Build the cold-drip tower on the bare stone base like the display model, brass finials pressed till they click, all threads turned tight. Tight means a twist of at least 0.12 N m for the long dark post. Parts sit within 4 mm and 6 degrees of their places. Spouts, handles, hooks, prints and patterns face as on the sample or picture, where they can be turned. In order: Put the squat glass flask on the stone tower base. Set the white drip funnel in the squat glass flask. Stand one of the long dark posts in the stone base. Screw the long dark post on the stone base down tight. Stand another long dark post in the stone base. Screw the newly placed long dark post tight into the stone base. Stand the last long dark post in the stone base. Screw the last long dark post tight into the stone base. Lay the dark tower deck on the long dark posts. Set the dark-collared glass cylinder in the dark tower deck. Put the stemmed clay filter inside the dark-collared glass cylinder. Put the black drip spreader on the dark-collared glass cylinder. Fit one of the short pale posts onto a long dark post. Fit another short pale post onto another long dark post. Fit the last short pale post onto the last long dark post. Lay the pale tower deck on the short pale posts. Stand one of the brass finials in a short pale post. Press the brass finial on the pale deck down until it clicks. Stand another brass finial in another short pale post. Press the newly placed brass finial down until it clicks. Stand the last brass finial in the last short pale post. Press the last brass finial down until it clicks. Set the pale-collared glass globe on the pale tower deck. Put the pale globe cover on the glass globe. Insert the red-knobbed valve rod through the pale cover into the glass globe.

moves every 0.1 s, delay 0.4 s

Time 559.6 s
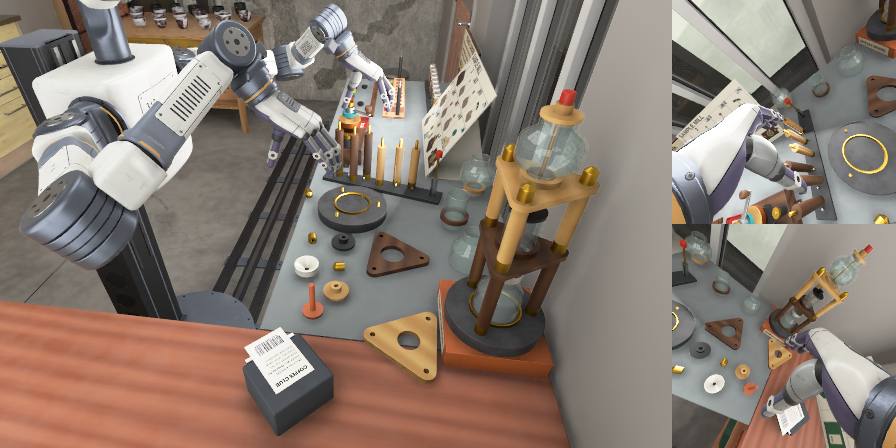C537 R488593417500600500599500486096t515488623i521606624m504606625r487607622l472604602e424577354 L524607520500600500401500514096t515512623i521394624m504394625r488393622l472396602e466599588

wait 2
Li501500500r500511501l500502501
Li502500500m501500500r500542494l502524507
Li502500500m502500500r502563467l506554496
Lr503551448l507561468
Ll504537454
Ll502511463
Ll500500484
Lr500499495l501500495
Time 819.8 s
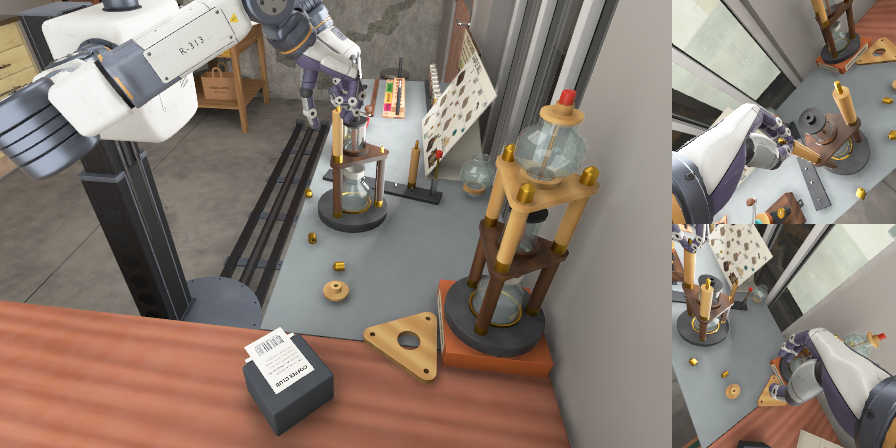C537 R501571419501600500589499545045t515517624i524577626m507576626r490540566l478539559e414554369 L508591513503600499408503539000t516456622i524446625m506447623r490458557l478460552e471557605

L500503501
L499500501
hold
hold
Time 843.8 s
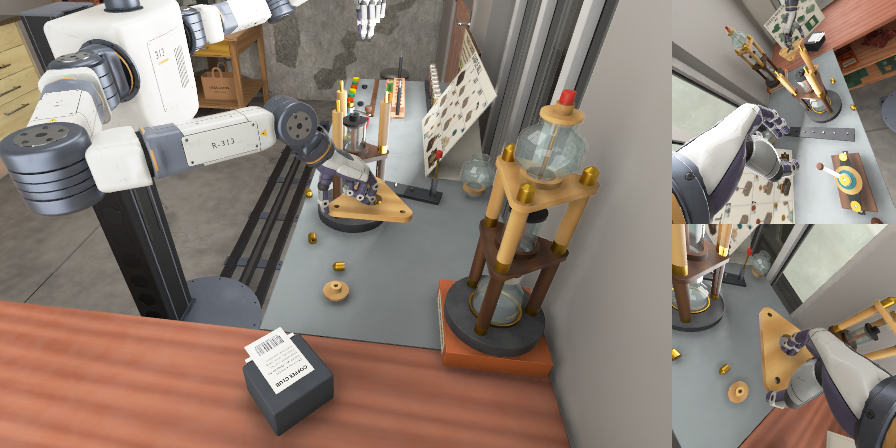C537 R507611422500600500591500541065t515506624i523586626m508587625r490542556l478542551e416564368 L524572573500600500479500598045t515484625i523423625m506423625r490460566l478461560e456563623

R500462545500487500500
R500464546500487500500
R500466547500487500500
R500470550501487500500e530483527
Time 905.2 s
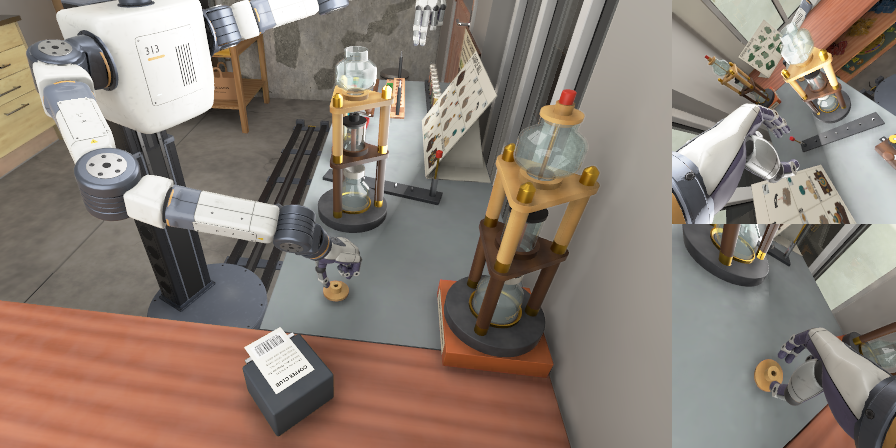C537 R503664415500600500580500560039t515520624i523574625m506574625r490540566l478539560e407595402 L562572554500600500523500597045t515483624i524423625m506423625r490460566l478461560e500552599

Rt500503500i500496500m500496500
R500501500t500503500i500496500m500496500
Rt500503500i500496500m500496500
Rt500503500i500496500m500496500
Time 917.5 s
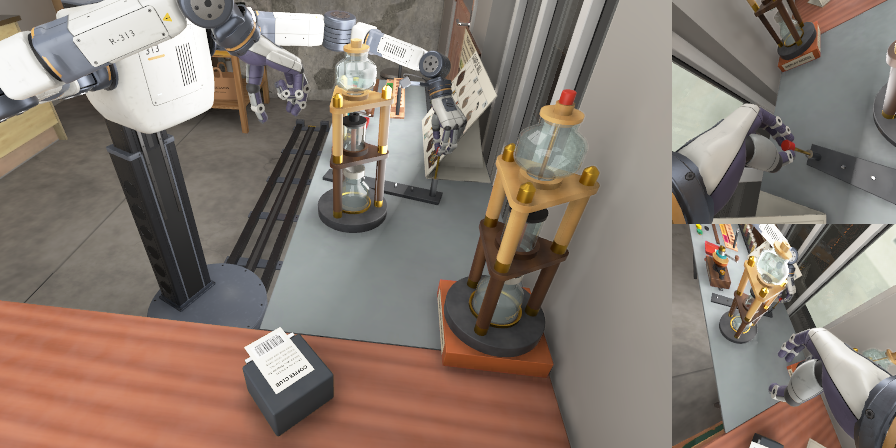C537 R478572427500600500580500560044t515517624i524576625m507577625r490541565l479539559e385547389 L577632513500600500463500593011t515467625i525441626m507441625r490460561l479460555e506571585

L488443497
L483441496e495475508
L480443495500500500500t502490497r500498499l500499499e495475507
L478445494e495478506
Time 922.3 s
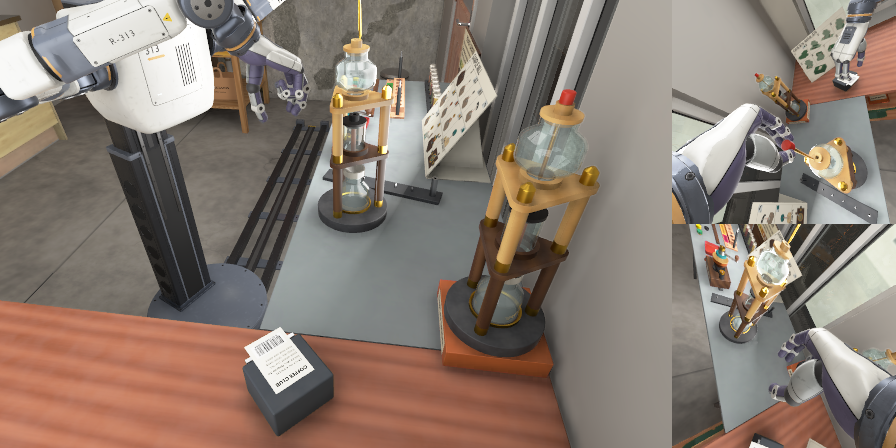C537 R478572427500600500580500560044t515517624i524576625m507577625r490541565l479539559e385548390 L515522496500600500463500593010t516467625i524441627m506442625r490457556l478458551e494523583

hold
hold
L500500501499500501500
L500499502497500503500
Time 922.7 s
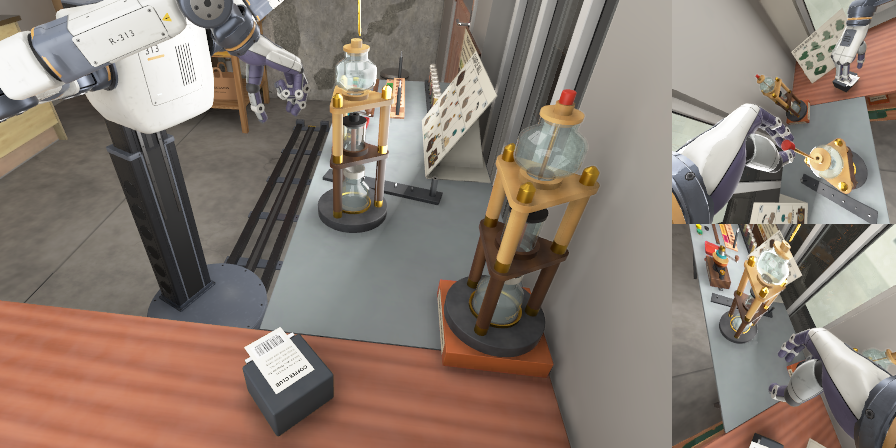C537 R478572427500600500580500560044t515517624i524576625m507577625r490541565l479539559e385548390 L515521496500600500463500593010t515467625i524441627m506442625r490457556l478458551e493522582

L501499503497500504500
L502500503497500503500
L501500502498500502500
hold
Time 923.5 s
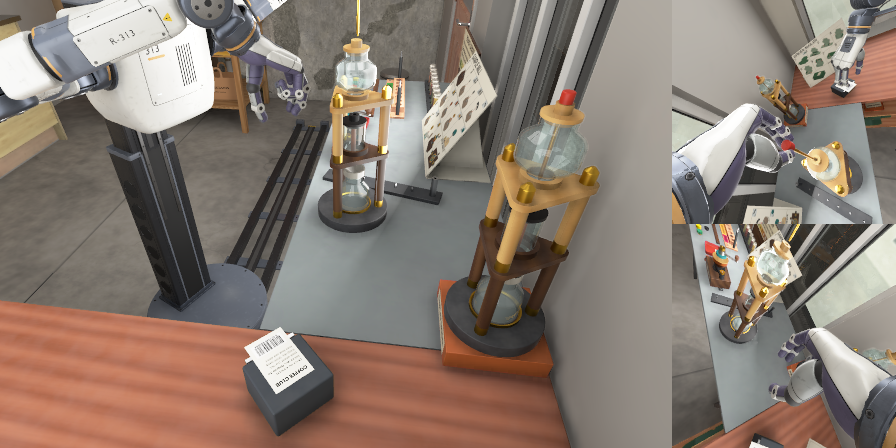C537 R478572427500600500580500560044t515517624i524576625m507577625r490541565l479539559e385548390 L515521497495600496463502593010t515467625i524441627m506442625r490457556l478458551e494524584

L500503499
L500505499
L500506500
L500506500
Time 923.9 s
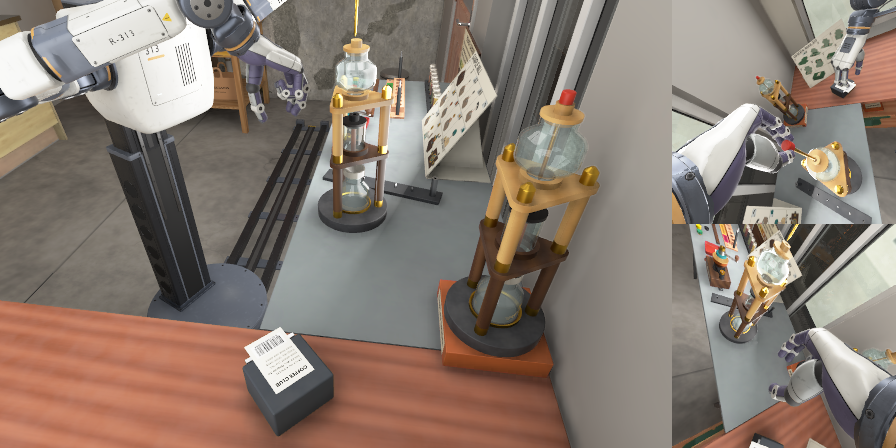C537 R478572427500600500580500560044t515517624i524576625m507577625r490541565l479539559e385548390 L515521497495600496463502593011t515467625i524441627m506441625r490457556l478458551e494524584

L499506500
L499506500
L500506500
L501506500
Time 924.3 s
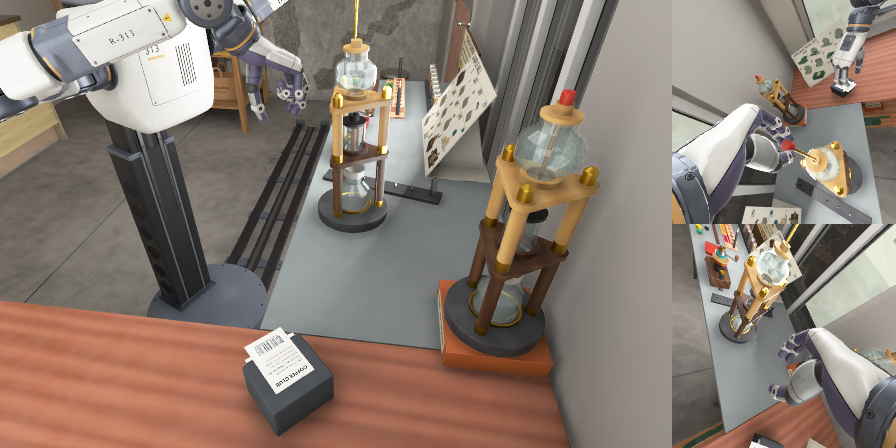C537 R478572427500600500580500560044t515517624i524576625m507577625r490541565l479539559e385548390 L515523497495600496463502593011t515467625i524441627m506441625r490457556l478458551e495525585

L500506500
L500506500
L500504500
hold
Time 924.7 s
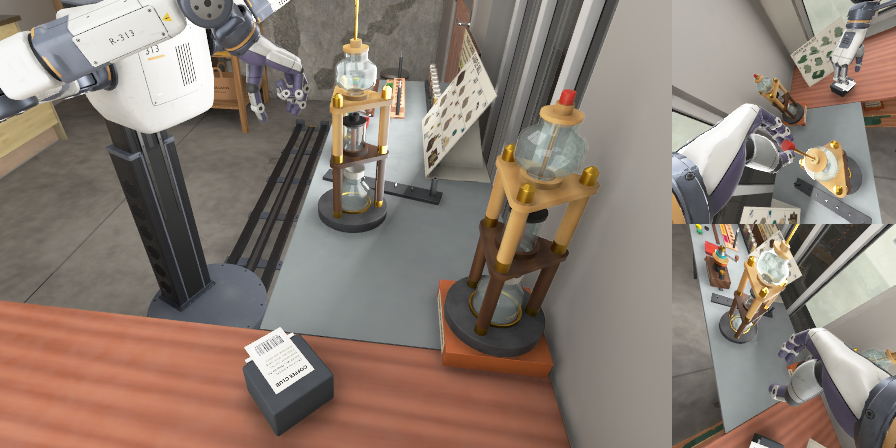C537 R478572427500600500580500560044t515517624i524576625m507577625r490541565l479539559e385548390 L515526497495600496463502593011t515467625i524441627m506441625r490457556l478458551e495527586

hold
L500505500
L500512500
L500522500e501508510
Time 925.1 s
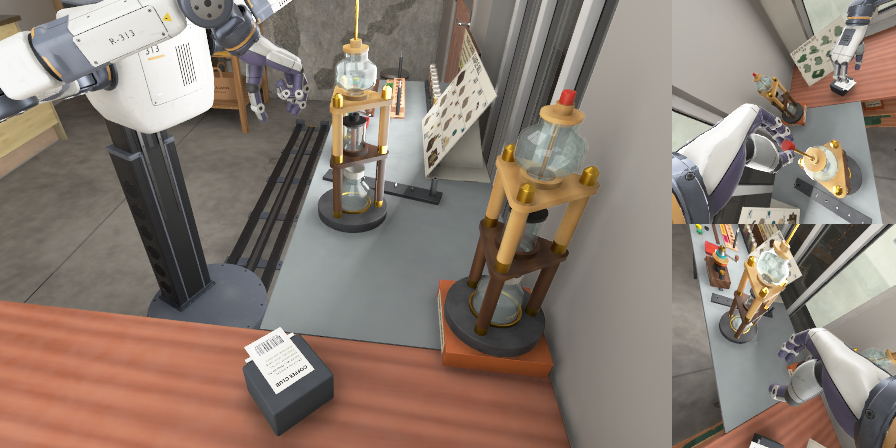C537 R478572427500600500580500560044t515517624i524576625m507577625r490541565l479539559e385548390 L515527497495600496463502593011t515467625i524441627m506441625r490457556l478458551e495528586

L500528500
L500532501t503490497r500500501
L500534501500500499500
L500534500
L500533499
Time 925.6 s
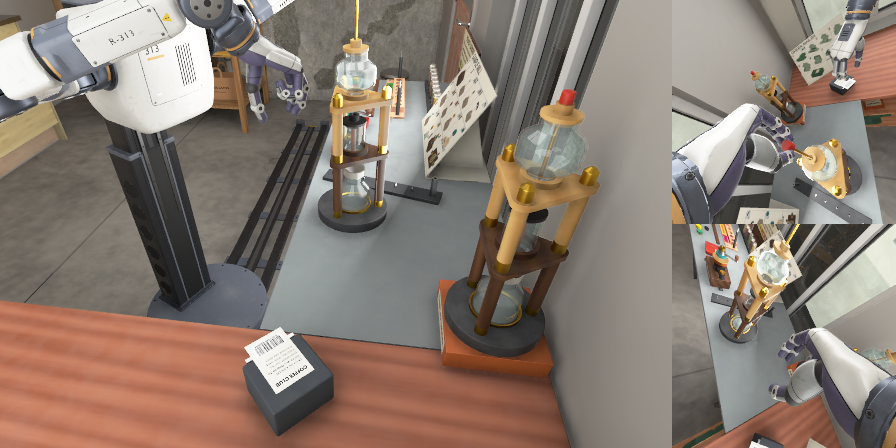C537 R478572427500600500580500560044t515517624i524576625m507577625r490541565l479539559e385548389 L515533497495600496463502593011t515467625i524441627m506441625r490457556l478458551e496531590

L500527500499500500500
L500521500
L500514500t501488497r499500499
L500510500e498500504
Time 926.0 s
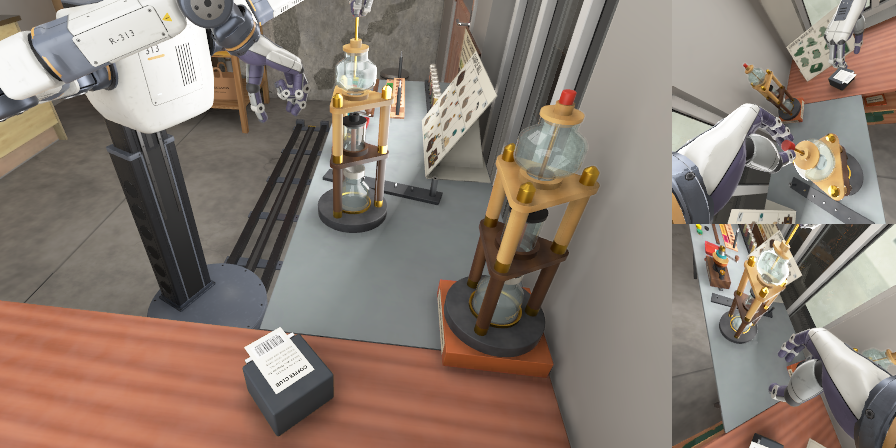C537 R478572427500600500580500560044t515517624i524576625m507577625r490541565l479539559e385548389 L515548497496600496463502593011t516467625i524441627m507441625r490457557l478458551e497538594

Le498499503
Li498510496m500503498
L500501500
hold
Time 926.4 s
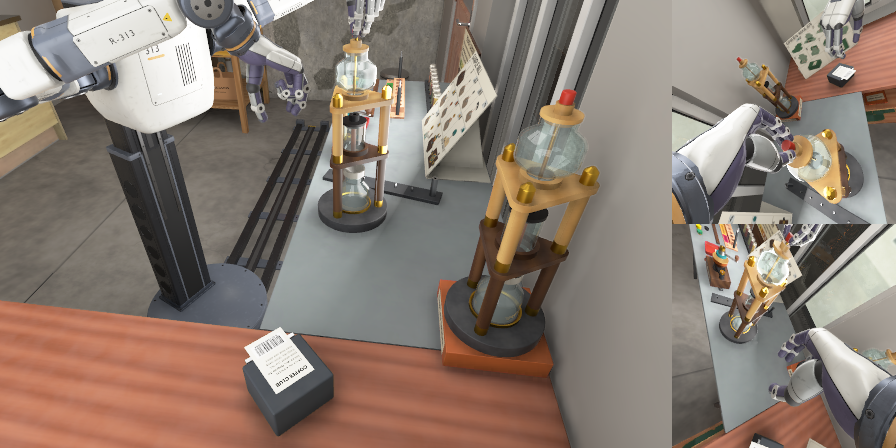C537 R478572427500600500580500560044t515517624i524576625m507577625r490541565l479539559e385548389 L515555497496600495463503593011t515467625i524441627m507441625r490457556l478458551e497540596

Lt502487496
Lt501494499i499505499m500501500
Lt500501500i500500501m500500501
Lt500502500i500498500m500498500
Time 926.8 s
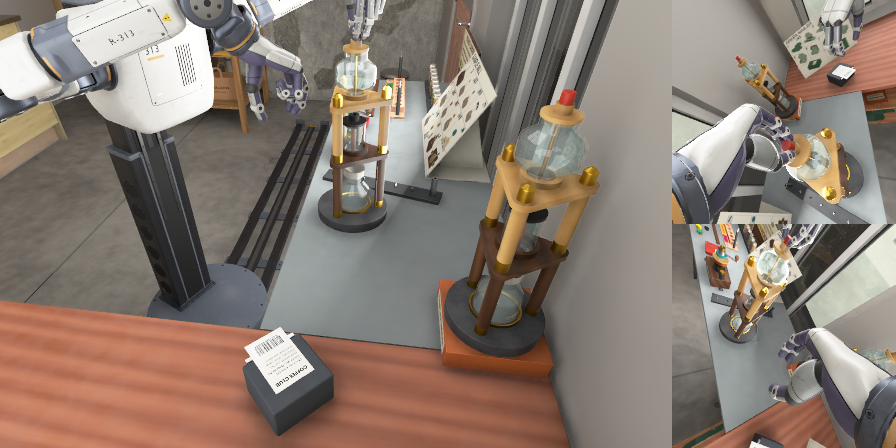C537 R478572427500600500580500560044t515517624i524576625m507577625r490541565l479539559e385548390 L515556497496600495463503593011t515467625i524442626m506442625r489457556l478458551e497540597

Lt500504499i500496499m500496499
Lt500509499i501486499m500490499r500501502l500501501
L500500500t500508499i500490499m500490500r500502505l501503503
Lt500504500i499495499m500495501r500501504l501502505
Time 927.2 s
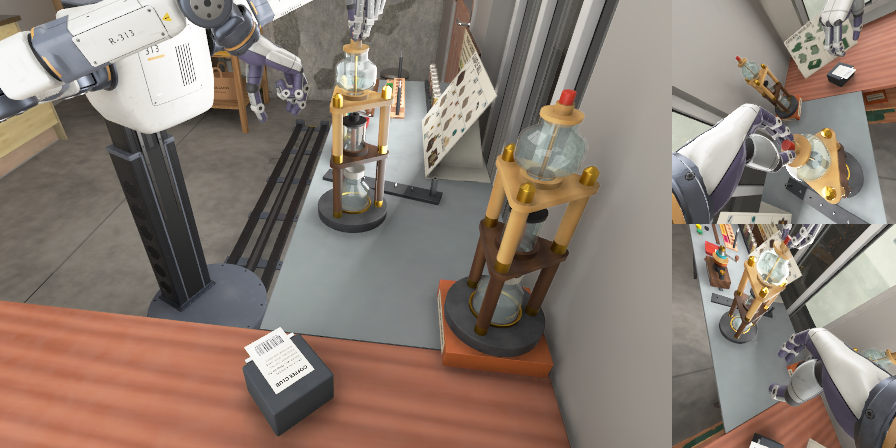C537 R478572427500600500580500560044t515517624i524576625m507577625r490541565l479539559e385548390 L515556497496600495463503593013t515468625i524440627m507441626r489457556l478458551e497540597

Lt500499500r501503504
L500496500i500502500r501502504l500500502
L500490500l500500502
L500484500r500500502
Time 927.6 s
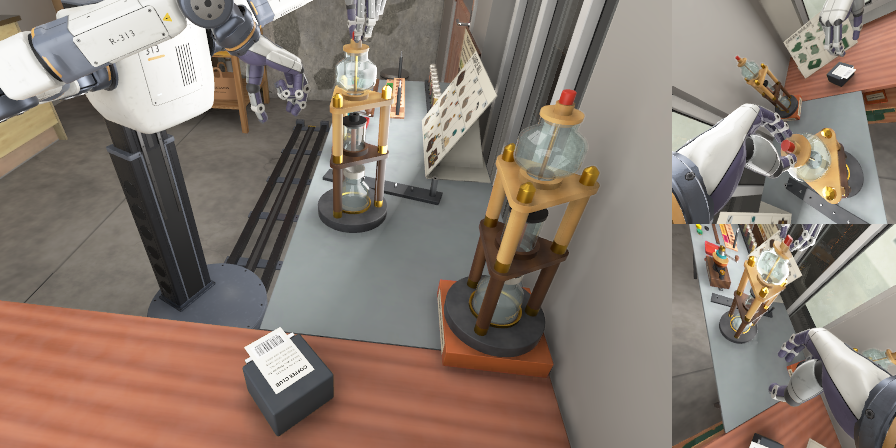C537 R478572427500600500580500560044t515517624i524576625m507577625r490541565l479539559e385548390 L515556497496600495463503593031t515477624i524430625m507430625r490459560l479461554e497540597

L500480502r500500502l500500502
L502479509t500511500i500489500m500489500
L505481522l501500502
L509487535r499499501
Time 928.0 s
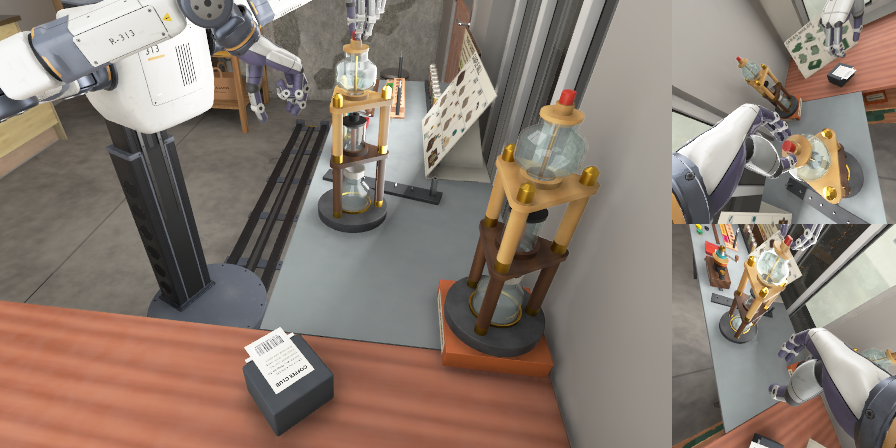C537 R478572427500600500580500560044t515517624i524576625m507577625r490541565l479539559e385548390 L515553497496600495463503593028t515475624i524432625m507431625r491461564l478461557e497539596

L511491545
L511494547e488510528
L509496541
L507497530
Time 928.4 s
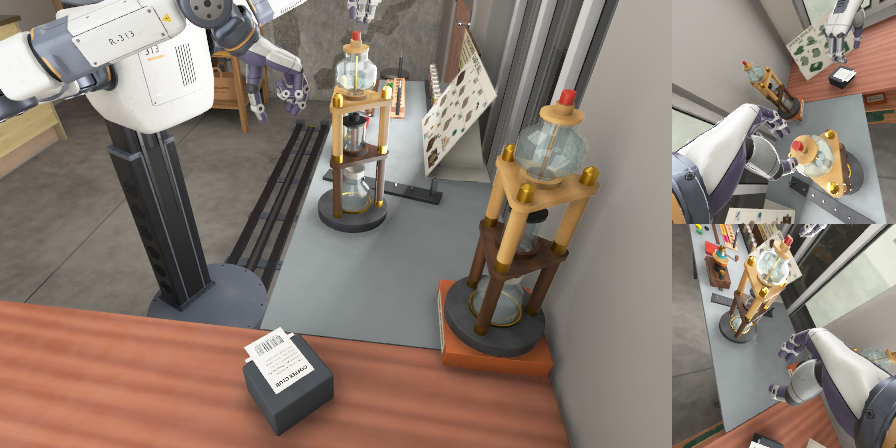C537 R478572426500600500580500560044t515517624i524576625m507577625r490541565l479539559e385548390 L516546502496600495463503593047t515484624i524422626m507422626r491461565l479461559e495539599

L505498519
L503499510
hold
hold
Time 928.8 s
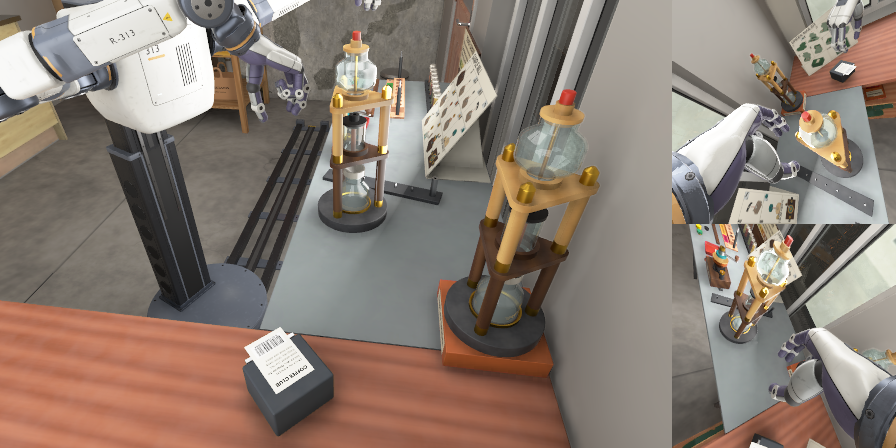C537 R478572427500600500580500560044t515517624i524576625m507577625r490541565l479539559e385548390 L521543520496600495463504593050t515486624i524421625m507420625r490460566l479461559e491543608

hold
hold
hold
L500500500
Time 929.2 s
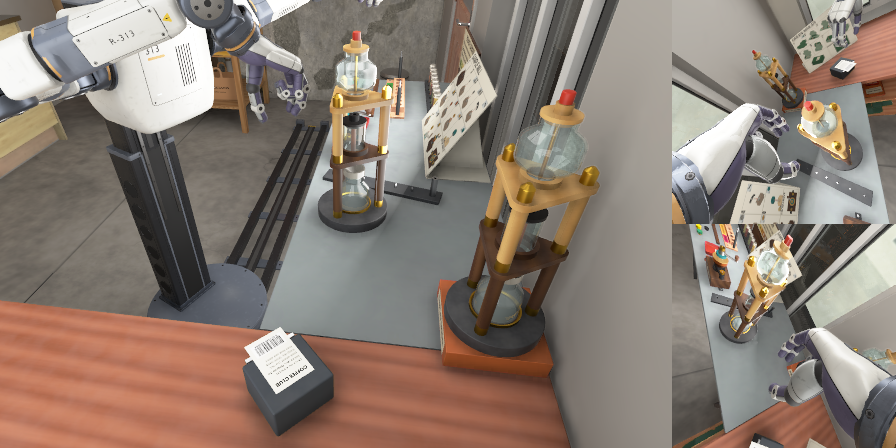C537 R478572427500600500580500560044t515517624i524576625m507577625r490541565l479539559e385548389 L522543523496600495463503593050t515486624i524421625m507420625r490460566l479461559e491544610

hold
hold
hold
hold
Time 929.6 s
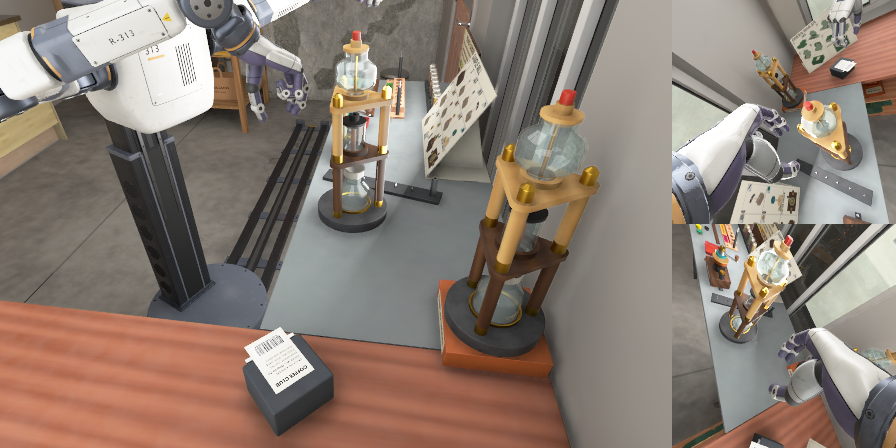C537 R478572427500600500580500560044t515517624i524576625m507577625r490541565l479539559e385548390 L522543523496600495463503593050t515486624i524421625m507420625r490460566l479461559e491544610

hold
hold
hold
hold
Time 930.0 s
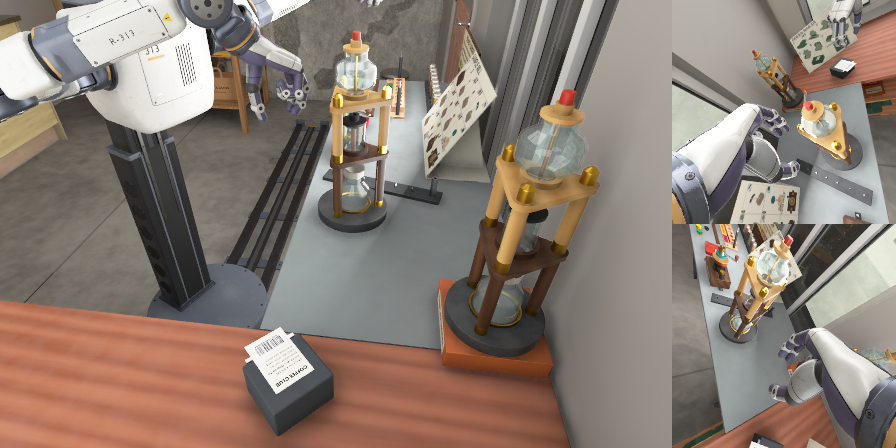C537 R478572427500600500580500560044t515517624i524576625m507577625r490541565l479539559e385548390 L522543523496600495463503593050t515486624i524421625m507420625r490460566l479461559e491544610

done
